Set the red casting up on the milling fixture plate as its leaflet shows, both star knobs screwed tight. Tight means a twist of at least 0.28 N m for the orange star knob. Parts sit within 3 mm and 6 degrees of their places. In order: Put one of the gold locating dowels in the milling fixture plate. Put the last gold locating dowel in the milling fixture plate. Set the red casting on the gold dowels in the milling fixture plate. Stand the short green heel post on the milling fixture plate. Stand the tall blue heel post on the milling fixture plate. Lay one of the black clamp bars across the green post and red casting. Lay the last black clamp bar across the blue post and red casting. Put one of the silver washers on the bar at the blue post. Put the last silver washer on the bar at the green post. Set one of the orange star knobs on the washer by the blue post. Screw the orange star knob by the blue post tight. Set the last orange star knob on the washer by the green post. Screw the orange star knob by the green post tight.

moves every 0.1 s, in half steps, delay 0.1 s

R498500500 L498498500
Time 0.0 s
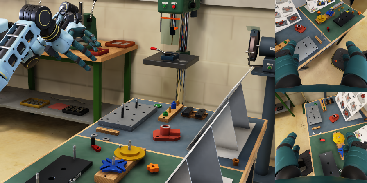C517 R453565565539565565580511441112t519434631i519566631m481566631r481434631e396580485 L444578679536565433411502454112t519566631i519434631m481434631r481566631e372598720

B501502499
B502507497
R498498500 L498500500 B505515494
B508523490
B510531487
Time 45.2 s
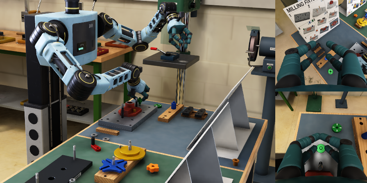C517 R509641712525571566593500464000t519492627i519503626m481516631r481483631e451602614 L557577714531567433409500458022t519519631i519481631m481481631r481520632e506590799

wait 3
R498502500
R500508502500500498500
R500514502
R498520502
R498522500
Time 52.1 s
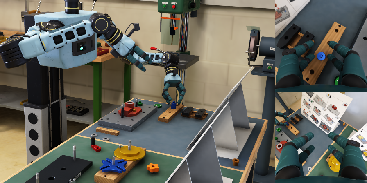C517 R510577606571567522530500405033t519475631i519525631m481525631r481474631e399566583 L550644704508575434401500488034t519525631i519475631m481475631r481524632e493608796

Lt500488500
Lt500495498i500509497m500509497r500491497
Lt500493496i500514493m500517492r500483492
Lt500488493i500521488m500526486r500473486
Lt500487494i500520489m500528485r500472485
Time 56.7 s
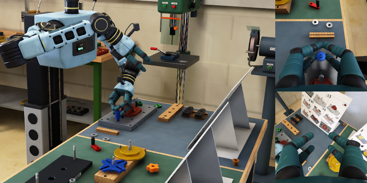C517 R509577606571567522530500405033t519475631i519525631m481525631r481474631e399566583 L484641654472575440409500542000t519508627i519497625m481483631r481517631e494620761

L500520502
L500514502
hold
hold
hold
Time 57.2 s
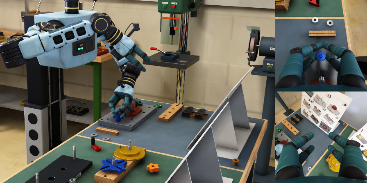C517 R509577606571567522530500405033t519475631i519525631m481525631r481474631e399566583 L484644654472575440409500542000t519508627i519497625m481483631r481517631e493621761

hold
Lt500495497i500508495m500525487r500475487
Lt500502501i500498501m500514494r500486494
Lt500512503i500484505m500498499r500501499
Lt500516504i500478506m500492500r500508500
Lm500491500r500509500
Lr500509500
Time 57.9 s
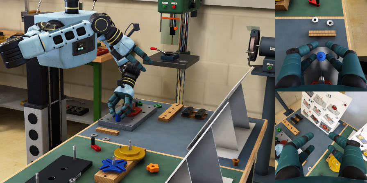C517 R509577606571567522530500405033t519475631i519525631m481525631r481474631e399566583 L484644654472575440409500542021t519520630i519483630m481479631r481521631e493621761

Lm500497500r500504500
Lr500501500
Lr500499500
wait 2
Le514492503
L498498502e542472508
Le568450509
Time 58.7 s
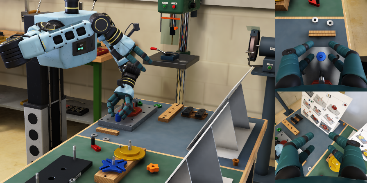C517 R509577606571567522530500405033t519475631i519525631m481525631r481474631e399566583 L484644654472575440409500542033t519525631i519475631m481474631r481526631e493621761

Le582434510
Le584424506
Le580416502
L502500504500500500500e568420497
Le546442496
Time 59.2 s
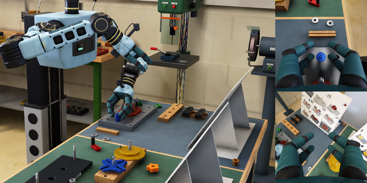C517 R510577606571567522530500405033t519475631i519525631m481525631r481474631e399566583 L483644654472575440409500542033t519525631i519475631m481474631r481526631e507609763

hold
hold
hold
hold
L500472504500498502500
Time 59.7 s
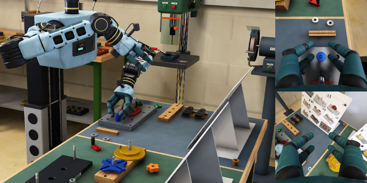C517 R509577606571567522530500405033t519475631i519525631m481525631r481474631e399566583 L484644654472575440409500542033t519525631i519475631m481474631r481526631e513602762

L502444504504494504500t500504500i500496500m500497500r500503500
L513424511511478517500
L527422519521462529500t500504500
L547434528524446537500
L562448537524440541500
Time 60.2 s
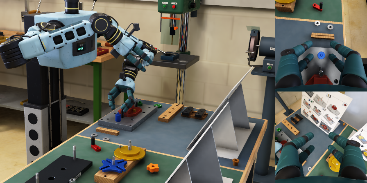C517 R509577606571567522530500405033t519475631i519525631m481525631r481474631e399566583 L486635655473576441406492533040t519528631i519472631m481472631r481528631e515599763

L576464544520434541500
L582476548516432541500
L584486550512430539500
L586492550510430539500
L586496550510430537500
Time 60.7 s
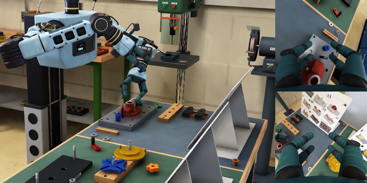C517 R509577606571567522530500405033t519475631i519525631m481525631r481474631e399566583 L500627663477576440408463488042t519529631i519471631m481472631r481528631e516595772

L588498551512430537500
L586500550512428535500
L588500551512428535500
L586500550512428535500
L586500550510428535500
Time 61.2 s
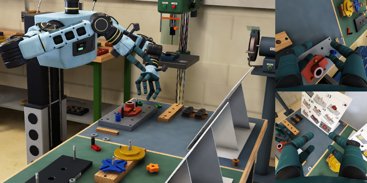C517 R509577606571567522530500405033t519475631i519525631m481525631r481474631e399566583 L518627672488577437436445445042t519529631i519471631m481472631r481528631e514593782

L586498548510428533500
L586498548508426532500
L586498548506426532500
L586500550506426532500
L584502548508426532500
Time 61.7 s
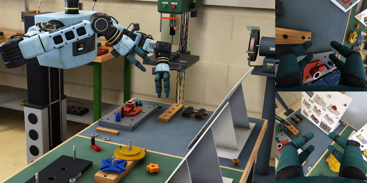C517 R510577606571567522530500405033t519475631i519525631m481525631r481474631e399566583 L535627682501579439485440421042t519529631i519471631m481472631r481528631e512591788

L584504548512428531500
L580506544518430531500
L576510540524432533500
L572516538532434534500
L566524533536434532500
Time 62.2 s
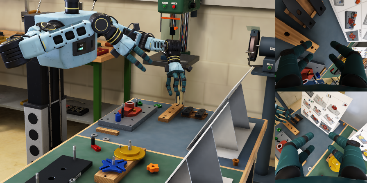C517 R509577607571567522530500404033t519475631i519525631m481525631r481474631e399566583 L552628691510586450537450422042t519529631i519471631m481472631r481528631e513589788

L560532531541436530500
L553542527543436528500
L541550520545436526500
L529558514545440522500
L516554507541448516500
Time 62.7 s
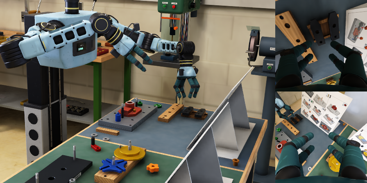C517 R510577606571567522530500404033t519475631i519525631m481525631r481474631e399566583 L564635698505597477577481439042t519529631i519471631m481472631r481528631e519588774

L506544502533460512500
L500528500524474505500
hold
L498504502
hold
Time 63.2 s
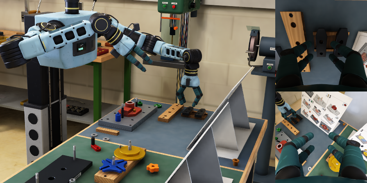C517 R510577606571567522530500404033t519475631i519525631m481525631r481474631e399566583 L566644699500600499591500459042t519529631i519471631m481472631r481528631e521588761

hold
hold
L498512500500502500500
L500526498500504500500
L500538498
L500542498
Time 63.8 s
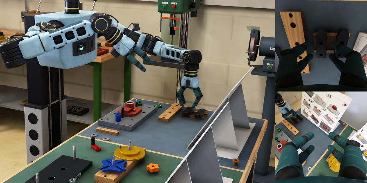C517 R509577606571567522530500405033t519475631i519525631m481525631r481474631e399566583 L566645699500600500591500459042t519529631i519471631m481472631r481528631e520588760

L498538500
L498528502t500495500i500505500m500504500r500495500
L498516502
L498508502t500495500i500505500m500504500
Lt500495500i500505500m500504500r500496500
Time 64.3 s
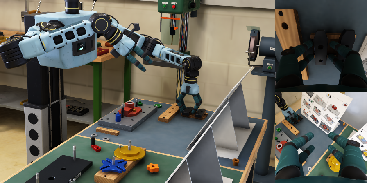C517 R510577606571567522530500405033t519475631i519525631m481525631r481474631e399566583 L567652698500600500591500458036t519526631i519474631m481474631r481526631e520591759

Lt500495500i500505500m500504500r500496500
Li500501500m500504500r500496500
Lt500495498i500509497m500507498r500493498
Lt500484493i500527489m500525490r500476490
Lt500474487i500540477m500539479r500462479
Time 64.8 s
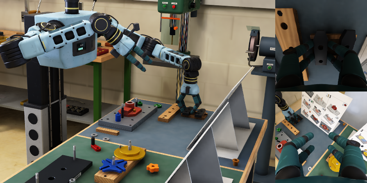C517 R509577606571567522530500405033t519475631i519525631m481525631r481474631e399566583 L567653698500600500591500458028t519521631i519477631m481477631r481522631e519591759

Lt500473486i500543474m500542475r500461476
Lt500473487i500544473m500543474r500462477
L500488502500504500500i500544472m500543473r500461476
L500466502500510500500t500473487
L492448498500526500500
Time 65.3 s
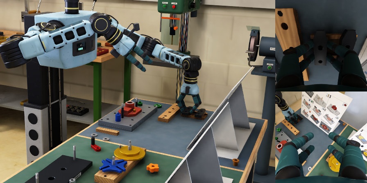C517 R510577606571567522530500405033t519475631i519525631m481525631r481474631e399566583 L567652698500600500590500457025t519519629i519478631m481478631r481519630e519591758

L478442491498548500500
L465446482498566498500
L455458478500576500500
L451466473500580500500
L449472473500582500500t500474488m500542474r500462477
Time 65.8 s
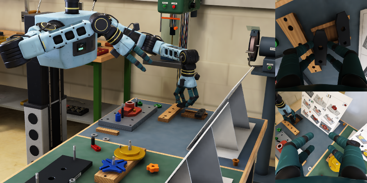C517 R509577606571567522530500405033t519475631i519525631m481525631r481474631e399566583 L562643695500600500569500428025t519519629i519478631m481478631r481519630e521588761

L447474475500584500500
L445476479500584500500
L443478485500582500500
L438482491500582500500
L436484497500582502500
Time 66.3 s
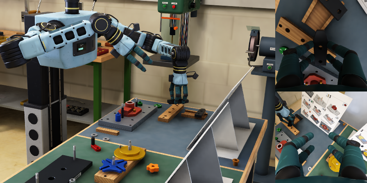C517 R510577606571567522530500405033t519475631i519525631m481525631r481474631e399566583 L551639690501600500519500402025t519519630i519478631m481478631r481519630e521586761

L436486503500582502500
L438488507500582502500i500543473
L437490513500582500500
L437492515500582500500
L437492517500582500500
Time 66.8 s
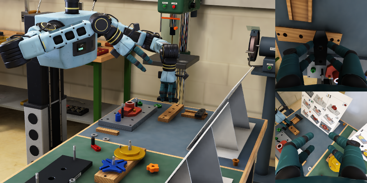C517 R510577606571567522530500405033t519475631i519525631m481525631r481474631e399566583 L539636691501600500463500407025t519519630i519478631m481478631r481519630e521585765

L437494519500582502500
L439494521500582502500
L439496523500582502500
L439496525500582502500
L439496525500582500500
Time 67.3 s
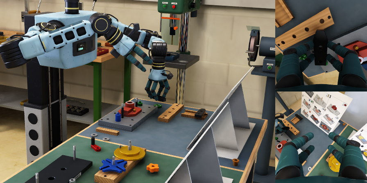C517 R510577606571567522530500405033t519475631i519525631m481525631r481474631e399566583 L527636694500600499419500441025t519519630i519478631m481478631r481519630e521584770

L441498525500582500500
L441498527502582500500
L441498527502582500500
L441498527502582502500
L441498527500582502500
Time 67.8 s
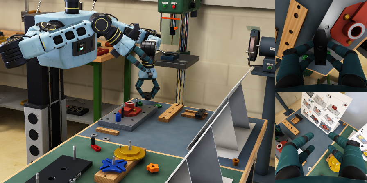C517 R510577606571567522530500405033t519475631i519525631m481525631r481474631e399566583 L515636699501600500400501494025t519519630i519478631m481478631r481519630e520583775

L447498525500576502500
L455498522500564500500
L467498516500544500500
L480496509500526500500
Lt500475489r500463478
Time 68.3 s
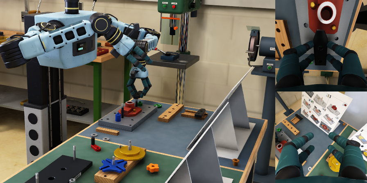C517 R509577606571567522530500405033t519475631i519525631m481525631r481474631e399566583 L506636703500600499408501538025t519519630i519478631m481478631r481519630e520582778

L496498502
hold
hold
L498502502502498500500
L496506502
L496510502
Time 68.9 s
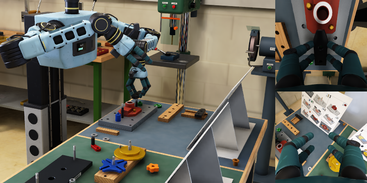C517 R510577606571567522530500405033t519475631i519525631m481525631r481474631e399566583 L506636703500600500409500541025t519519630i519478631m481478631r481519630e520582778

L496514502
L498522502
L498530504
L498536502
L498538502
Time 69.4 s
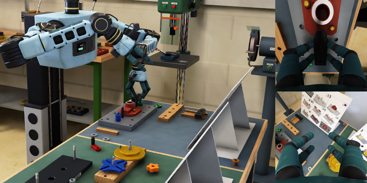C517 R510577606571567522530500405033t519475631i519525631m481525631r481474631e399566583 L505640703500600501409500541025t519519630i519478631m481478631r481519630e519584778

L498534502t500476489i500542474m500541474r500464479
L498526502
L498516502
Lt500475489i500543473r500463478
hold
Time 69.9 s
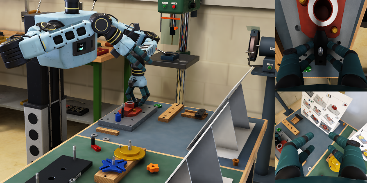C517 R510577606571567522530500405033t519475631i519525631m481525631r481474631e399566583 L505647703500600501409500541025t519519630i519478631m481478630r481519630e518586778

Lm500542473r500462477
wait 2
L500500502t500487495i500524490m500524490r500479491
Lt500499500i500499500m500499500r500500499
Lt500502500i500498500m500498500r500502500
Lt500504500i500496500m500496500r500504500
Lt500506500i500495500m500494500r500506500
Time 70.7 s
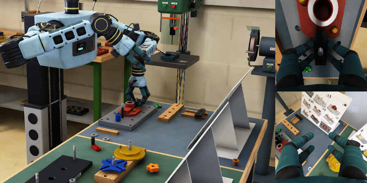C517 R509577606571567522530500405033t519475631i519525631m481525631r481474631e399566583 L505647703500600500409500541029t519521630i519476631m481476631r481522630e518586778

Lt500507501i500495500m500494500r500507501
L498500502t500505501m500497500r500505501
Li500498500
hold
hold
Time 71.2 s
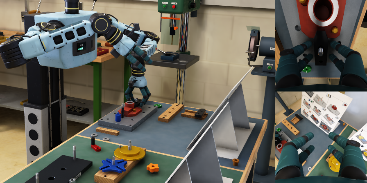C517 R509577606571567522530500405033t519475631i519525631m481525631r481474631e399566583 L505647703500600501409500541042t519529631i519471631m481471631r481529631e518586778

L498472502
L504446504498496498500
L525428511484484493500
L551430521470468490500
L579446530459456488500
L596460535450450489500
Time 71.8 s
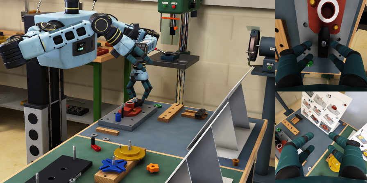C517 R509577606571566522530500405033t519475631i519525631m481525631r481474631e399566583 L508638704503600494406505534042t519529631i519471631m481471631r481529631e518582783

L608472538448448491500
L612478538446448495500
L612480538444448497500
L612480538442450501500
L612480538440452503500
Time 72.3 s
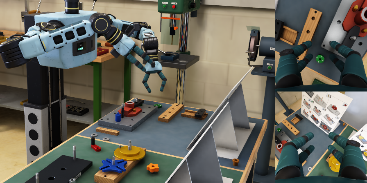C517 R510577607571567522530500405033t519475631i519525631m481525631r481474631e399566583 L529632709514592464401514496042t519529631i519471631m481471631r481529631e507576804

L610480538440454505500
L596482535448462505500
L577486528458470506500
L549490519472482505500
hold
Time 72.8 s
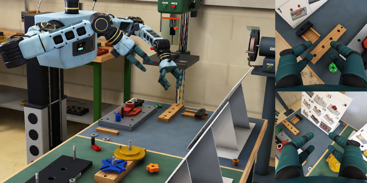C517 R510577607571567522530500405033t519475631i519525631m481525631r481474631e399566583 L549628715525575439406503465042t519529631i519471631m481471631r481529631e497570814

L510498505494496500500
hold
hold
hold
B499500496
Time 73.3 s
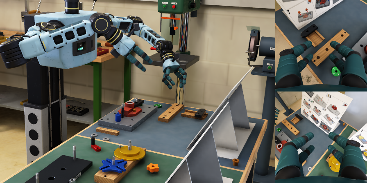C517 R510577607571567522530500405033t519475631i519525631m481525631r481474631e399566583 L553627716527571435408500461042t519529631i519471631m481471631r481529631e497570814

B497499483
B494497465
B490496448
B488496437
B487496432
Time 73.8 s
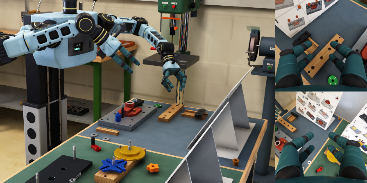C517 R495577597573567514519500402033t519475631i519525631m481525631r481474631e385566585 L550627702520571432404500471042t519529631i519471631m481471631r481529631e503570807

L496498502 B487496432
B488496439
B490497451
B494498468
hold
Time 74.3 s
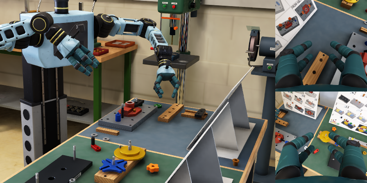C517 R462577584575566498498500400033t519475631i519525631m481525631r481474631e352566596 L538627675506571430400500492042t519529631i519471631m481471631r481529631e515570787

hold
hold
hold
hold
hold
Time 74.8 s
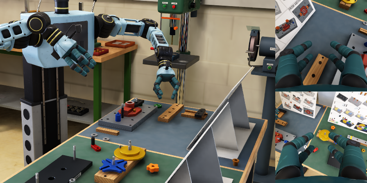C517 R461577584574567498497500400033t519475631i519525631m481525631r481474631e349566598 L538627674505571430400500493042t519529631i519471631m481471631r481529631e516570785

hold
hold
L504498502502500500500
L523492511510504495500
L551484523521510489500
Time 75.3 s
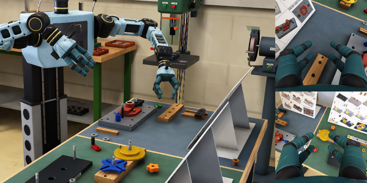C517 R461577584575567498497500400033t519475631i519525631m481525631r481474631e349566598 L538627674505571430400500493042t519529631i519471631m481471631r481529631e516570785

L584480536533516484500
L610482546541522478500
L626490550547526476500
L631502553551528477500
L626528550553530481500
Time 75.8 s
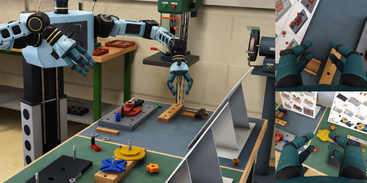C517 R461577584575567497497500400033t519475631i519525631m481525631r481474631e349566598 L556625682507585448401512507042t519529631i519471631m481471631r481529631e519571781

L616554548557532485500
L598578539560532493500
L579588530564530501500
L557580521560524505500
L537564514550518507500
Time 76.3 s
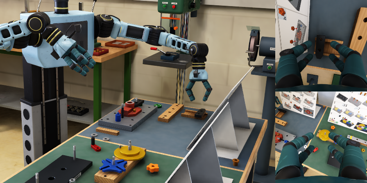C517 R461577584575567497497500400033t519475631i519525631m481525631r481474631e349566598 L578637691503598482406509533042t519529631i519471631m481471631r481529631e526576762

L520538509532512504500
hold
hold
hold
hold
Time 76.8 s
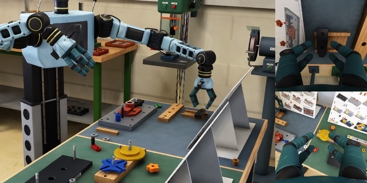C517 R461577584575567498497500400033t519475631i519525631m481525631r481474631e348566598 L581644692500600499409500541042t519529631i519471631m481471631r481529631e527578747

hold
L496512502
L494526504
L492538506
L494542506
